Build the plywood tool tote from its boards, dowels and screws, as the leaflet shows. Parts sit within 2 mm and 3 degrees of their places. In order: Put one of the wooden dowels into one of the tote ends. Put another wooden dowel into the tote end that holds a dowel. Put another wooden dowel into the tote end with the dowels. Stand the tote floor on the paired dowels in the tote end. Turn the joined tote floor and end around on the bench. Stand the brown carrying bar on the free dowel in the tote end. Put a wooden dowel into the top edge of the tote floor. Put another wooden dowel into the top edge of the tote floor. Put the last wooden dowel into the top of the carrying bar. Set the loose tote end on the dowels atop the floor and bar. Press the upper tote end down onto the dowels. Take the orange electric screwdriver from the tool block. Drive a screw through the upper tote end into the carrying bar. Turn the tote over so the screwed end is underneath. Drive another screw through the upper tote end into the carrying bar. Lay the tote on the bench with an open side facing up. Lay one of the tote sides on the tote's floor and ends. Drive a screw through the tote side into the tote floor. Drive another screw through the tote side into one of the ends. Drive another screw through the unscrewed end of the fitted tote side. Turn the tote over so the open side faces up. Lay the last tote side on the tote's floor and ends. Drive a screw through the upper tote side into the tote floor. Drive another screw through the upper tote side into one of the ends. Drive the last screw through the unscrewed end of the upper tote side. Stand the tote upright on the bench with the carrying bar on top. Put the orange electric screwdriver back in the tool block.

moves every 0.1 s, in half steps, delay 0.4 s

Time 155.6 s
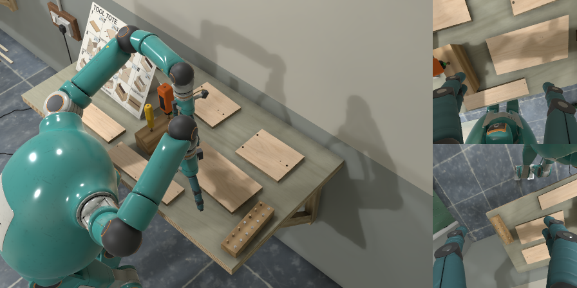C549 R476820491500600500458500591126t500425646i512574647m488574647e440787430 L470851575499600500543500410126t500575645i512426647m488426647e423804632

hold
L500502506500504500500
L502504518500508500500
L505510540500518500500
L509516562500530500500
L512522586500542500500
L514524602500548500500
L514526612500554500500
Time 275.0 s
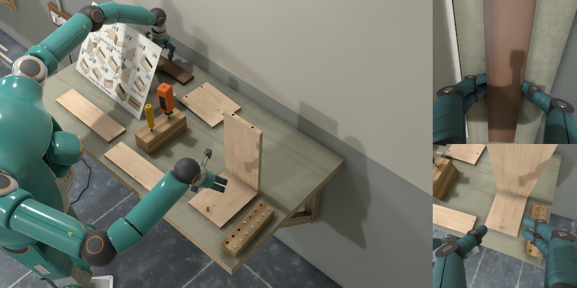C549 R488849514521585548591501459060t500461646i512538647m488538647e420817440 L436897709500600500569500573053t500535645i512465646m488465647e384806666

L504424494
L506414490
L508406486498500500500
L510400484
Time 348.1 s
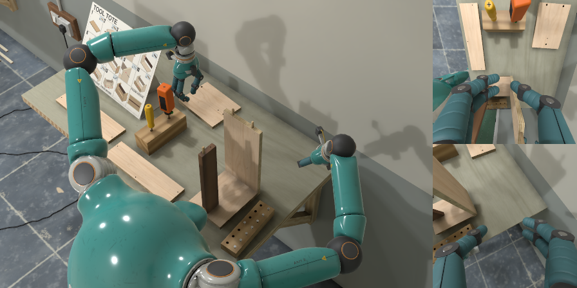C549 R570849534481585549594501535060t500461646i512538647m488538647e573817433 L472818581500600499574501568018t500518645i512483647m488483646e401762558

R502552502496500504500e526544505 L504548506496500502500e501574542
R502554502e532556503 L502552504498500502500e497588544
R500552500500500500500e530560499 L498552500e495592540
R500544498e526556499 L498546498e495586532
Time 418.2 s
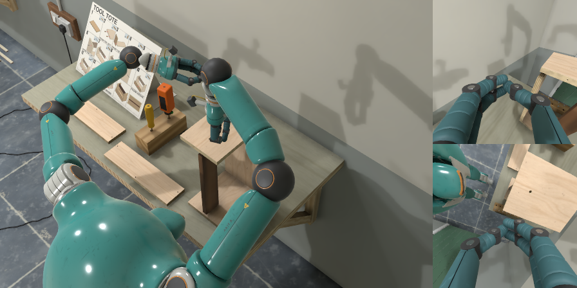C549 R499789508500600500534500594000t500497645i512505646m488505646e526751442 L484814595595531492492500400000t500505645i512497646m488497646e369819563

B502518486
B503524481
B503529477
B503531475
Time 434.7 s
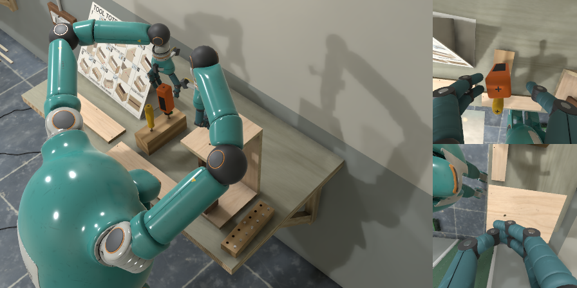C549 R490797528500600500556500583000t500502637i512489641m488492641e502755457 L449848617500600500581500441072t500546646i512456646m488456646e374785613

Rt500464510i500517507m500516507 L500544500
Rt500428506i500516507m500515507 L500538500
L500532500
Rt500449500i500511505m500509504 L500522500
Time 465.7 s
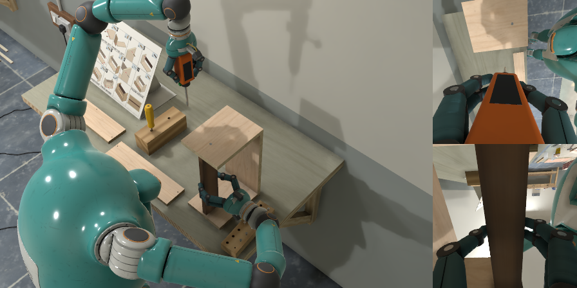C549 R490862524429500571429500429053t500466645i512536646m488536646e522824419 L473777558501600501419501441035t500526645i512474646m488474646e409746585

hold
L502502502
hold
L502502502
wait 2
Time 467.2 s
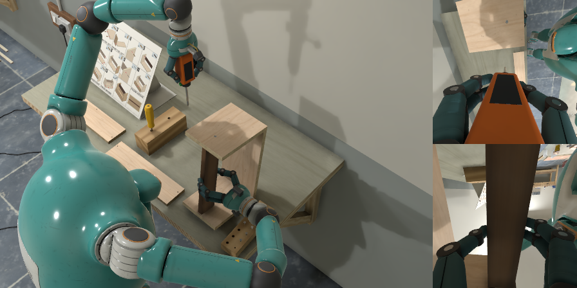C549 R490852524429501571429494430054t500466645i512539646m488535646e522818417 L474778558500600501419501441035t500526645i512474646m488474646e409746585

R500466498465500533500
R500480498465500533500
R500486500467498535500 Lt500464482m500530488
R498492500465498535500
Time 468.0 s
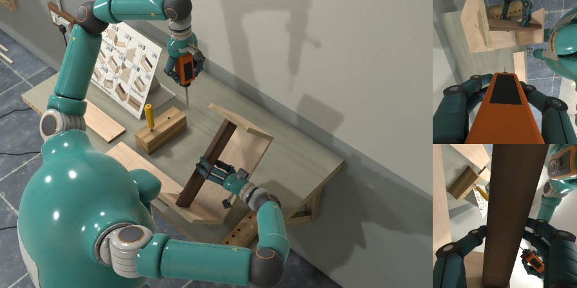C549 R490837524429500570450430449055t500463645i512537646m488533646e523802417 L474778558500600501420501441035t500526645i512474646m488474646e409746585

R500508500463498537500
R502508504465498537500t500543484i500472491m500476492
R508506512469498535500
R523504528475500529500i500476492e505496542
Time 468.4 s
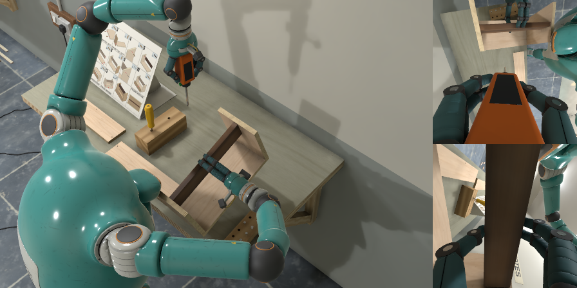C549 R490839524430501571471408473054t500462646i512533646m488531646e523799420 L474778558500600501419501441035t500526645i512474646m488474646e409746585

R541498547482500520500
R559494565490502514500t500545483i500476493m500473492
R568496573494502508500
R567494569496502506500
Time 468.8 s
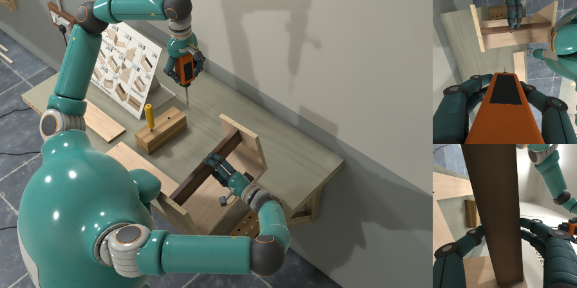C549 R493842527429501571493400494054t500460646i512530645m488532646e524798426 L474778558500600501419501441035t500526645i512474646m488474646e409746585

R555492557490502510500
R537490539480502520500
R522484524473502527500e493490534
R508482510467500535500e492480520
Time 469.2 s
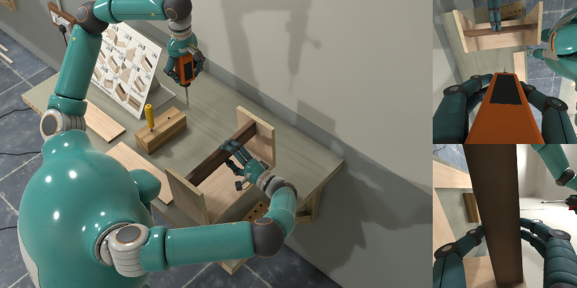C549 R507841541430500571500400500053t500460646i512530645m488532645e524802441 L474778558500600501420501441035t500526645i512474646m488474646e409746585

R502480502461500539500 L498498498
R498484500459500541500
R498486500459500541500
R500490498459500541500
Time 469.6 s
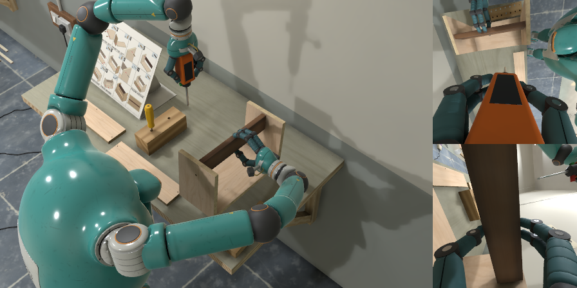C549 R513839547430500571518403517053t500460646i512530645m488532646e523802449 L474778558500600501419501441035t500526645i512474646m488474646e409746585

R500494498459500541500
R498498498457500543500
R498500500457500543500e494488514
R498508500457500543500
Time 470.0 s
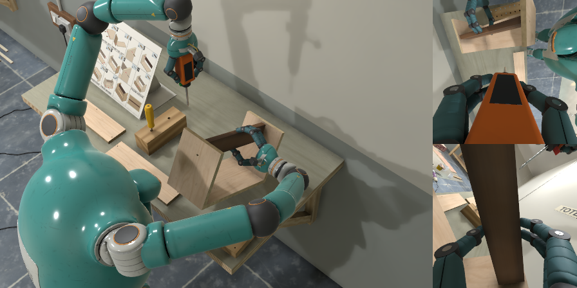C549 R513837547430500572544421543054t500461646i512530645m488532646e522798450 L474778558500600501420501441035t500526645i512474646m488474646e409746585

R500516500457500543500
R498534498457498543500t500543483m500469490
R498542498461498541500
R496548496467500535500
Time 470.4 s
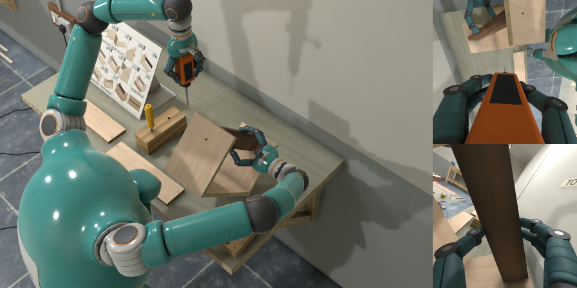C549 R513838547431500572563452561055t500461646i512530645m488535646e521797452 L474778558500600501419501441035t500526645i512474646m488474646e409746585

R492550494473500527500t500542484i500473491m500467490
R492542494482500518500e498520512
R492536494
R498528498492500506500
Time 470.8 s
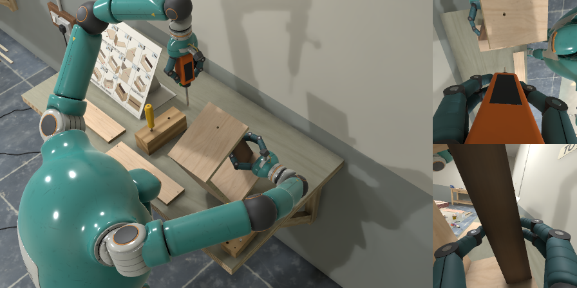C549 R512848546430500572571486569055t500462645i512532646m488536646e521803455 L474778558500600501419501441035t500526645i512474646m488474646e409746585

R502524500494500504500
R504526502
R506528502
R504528502t500539486i500469491m500465490
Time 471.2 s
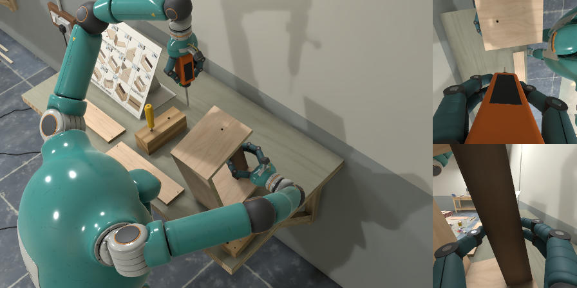C549 R511856546430499572572496570055t500463645i512532646m488536646e521807457 L474778558500600501420501441035t500526645i512474646m488474646e409746585

R502526500
R500518498t500537486i500467489
R498514496
hold
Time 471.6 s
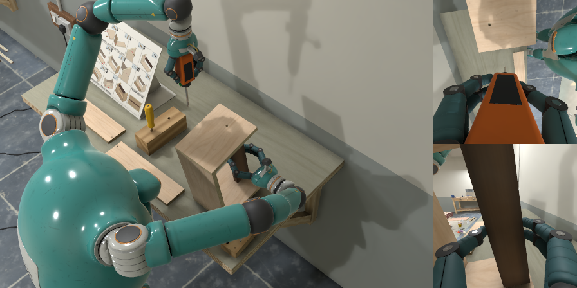C549 R513860548431499572572498569054t500465645i512534646m488537646e520812459 L474778559500600501420500441035t500526645i512474646m488474646e409746585

R496510494
hold
hold
hold
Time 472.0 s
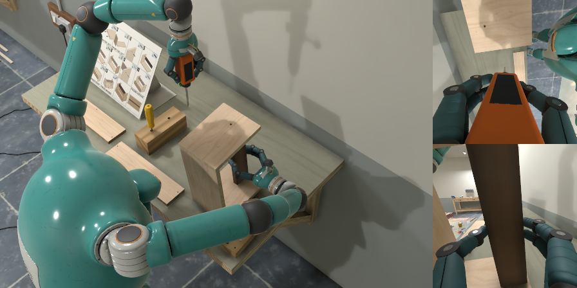C549 R514861548431499572572499569053t500465645i512535646m488537646e519814460 L474778558500600501419501441035t500526645i512474646m488474646e409746585

hold
R498510496498500498500
R500512498498500500500
R500514498496498502500
R500516500496498502500
R502518502496500502500
R502518502496500502500
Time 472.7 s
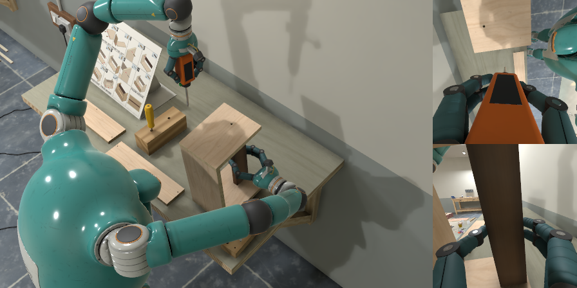C549 R514862548431499572572500569053t500465645i512535646m488537646e519815461 L474778558500600501419501441035t500526645i512474646m488474646e409746585

R504516500496498502500
R504516502496498502500
R502516502496500502500
R502516502496500502500
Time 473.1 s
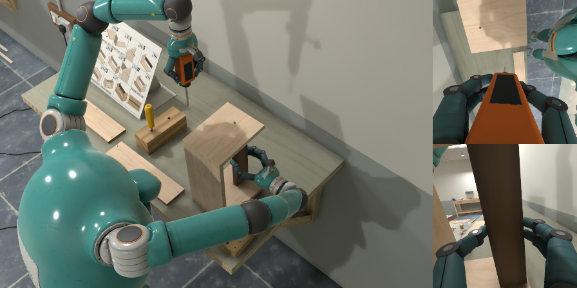C549 R515864550431499572572505569053t500465645i512535646m488537646e518818463 L474778558500600501420501441035t500526645i512474646m488474646e409746585

R504518502496500502500
R504518502496500500500
R504518502
hold
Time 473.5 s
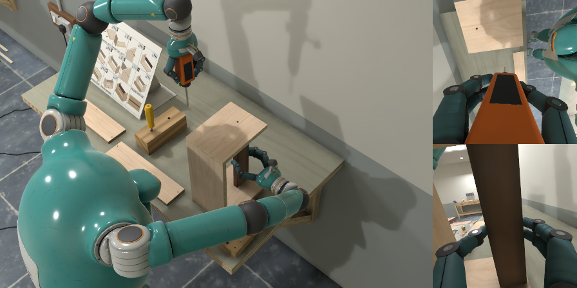C549 R516865550430498572571509569053t500465645i512534646m488536646e516821465 L474778558500600501419501441035t500526645i512474646m488474646e409746585

R502518500496500500500
hold
R502518498
hold
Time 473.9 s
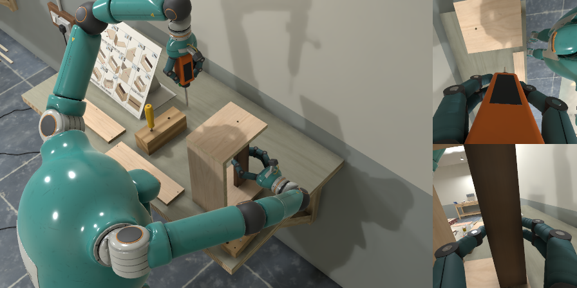C549 R517865551430498572571509570053t500463645i512533646m488535646e516823465 L474778558500600501420501441035t500526645i512474646m488474646e409746585

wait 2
R500518500
R498518502 B501498500
R494518504 B501495501
R490518508 B502492502
R488518510 B503490502
R484518512496502500500 B503489502
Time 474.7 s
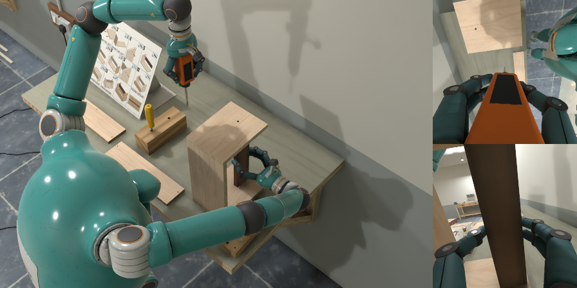C549 R517865551430498572571510570053t500463645i512533646m488535646e516823466 L474778558500600501419501441035t500526645i512474646m488474646e410746585

R482518514 B503487502
R482518514494502498500 B504486503
R480518514 B504485503
R480518516 B504485503
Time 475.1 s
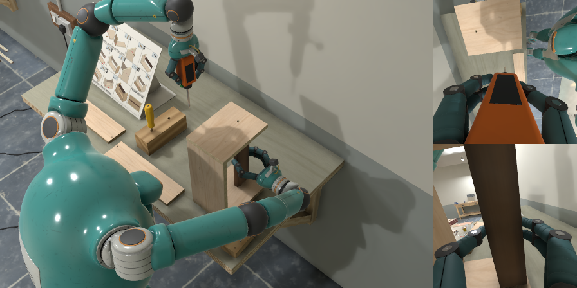C549 R517865551430498571571510570053t500463645i512533646m488535646e519822464 L476778556500600501420501440035t500526645i512474646m488474646e412746582

R480518516496502500500 B504486502
R480518514 B504487502
R482518512 B503487502
R486518510 B502489502
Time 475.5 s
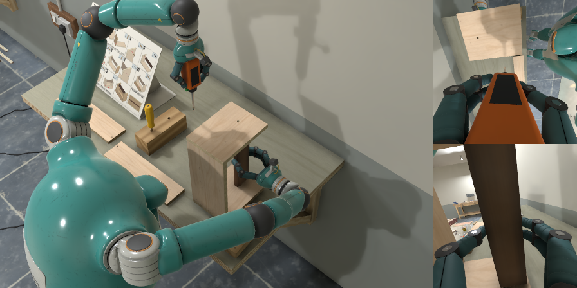C549 R517865551430498572571510570053t500463645i512533646m488535646e523821462 L480778552500600501420501440035t500526645i512474646m488474646e416746577

R488518508e494500510 B502491502
R490518504e496500508 B502493501
R492518502e498502502 B501495501
Re498506500
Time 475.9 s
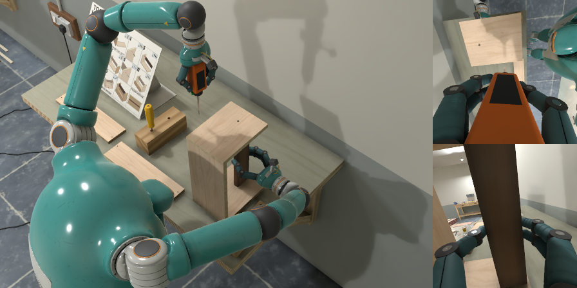C549 R517865551430498572571510570053t500464645i512533646m488535646e526821460 L483778548500600501421501439035t500526645i512474646m488474646e419746573

hold
hold
hold
hold
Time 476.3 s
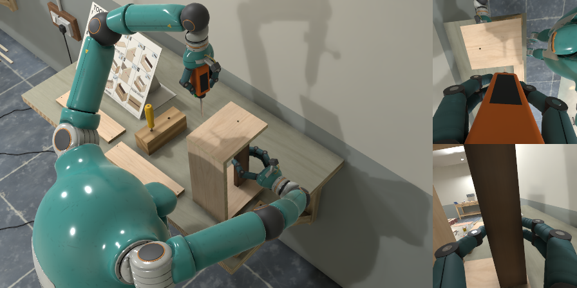C549 R517865551430498571571510570053t500464645i512533646m488535646e528820460 L485778546500600501421501439035t500526645i512474646m488474646e420746572

R502498500504500498500 L510498492500494500500
L522500480500488500500
L543502459500476500500
L563504441500464500500
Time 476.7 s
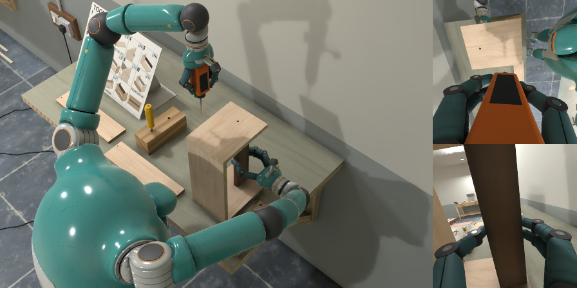C549 R517865551430498571571510570053t500464645i512533646m488535646e527820460 L485778546500600501421501439035t500526645i512474646m488474646e420746572

L578506424500456500500e573488428
R500500500500500500500 L586510416500450500500e580492414
Rt500539487i500469488m500468490 L584520414500444498500e574498412
L578536418500442498500e568510421
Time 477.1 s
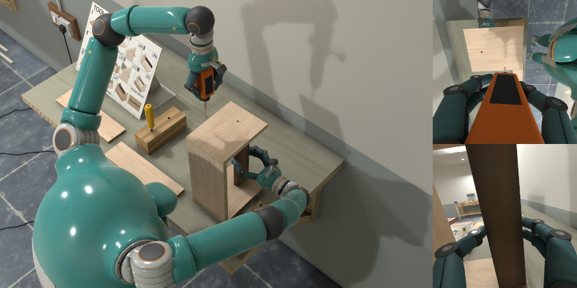C549 R517865551430498571571508570053t500464645i512533646m488535646e528820459 L491778540500600501430501429035t500526645i512474646m488474646e428745565

L562548423500442498500e555514433
L548566425498438500500e545518445
L537580429498438498500e533516459
L527592435498438498500e527516469
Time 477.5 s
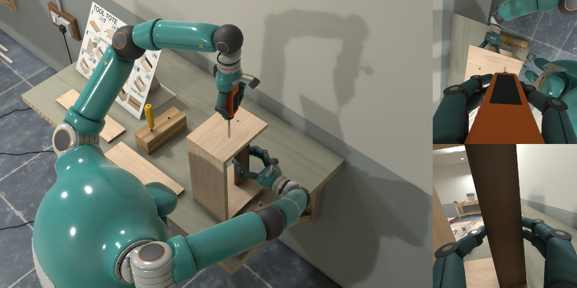C549 R517865552430498572571508570053t500464645i512533646m488535646e528820459 L509782523499600502462501408035t500526645i512474646m488474646e444744547

L513600448500442500500e520516482
L499604456500444500500e514510488
L483610464498448500500e506506498
L473618469498450500500e506506498
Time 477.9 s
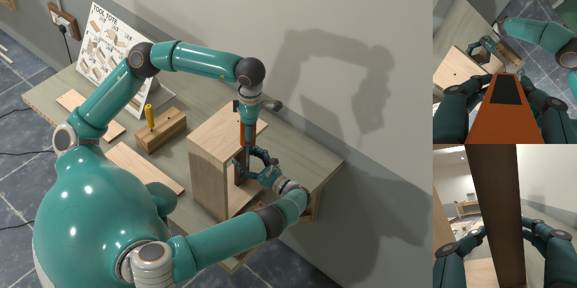C549 R517865551430498571571508570053t500463645i512533646m488535646e527820460 L519797506499600501506501400035t500526645i512474646m488474646e452748536

L471612475500454498500e506504492
L472614477500456498500t500464483m500531487e512510488
L476604481500464500500e518516484
L484586484498474500500e518516482
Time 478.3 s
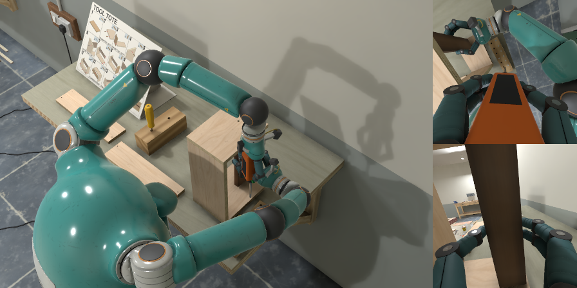C549 R517865551430498571571508570053t500464645i512533646m488535646e528820459 L517824496499600500549501413035t500526645i512474646m488474646e455750534

L490568490498484500500
L494550496500492500500
L498528500
L500516500
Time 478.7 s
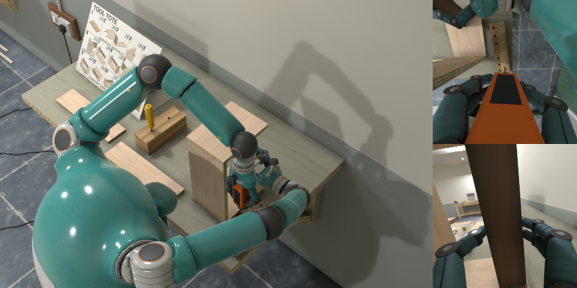C549 R517865551430498571571508570053t500464645i512533646m488535646e528820459 L512844493499600500569501428035t500526645i512474646m488474646e458753531

L500506500
hold
hold
hold
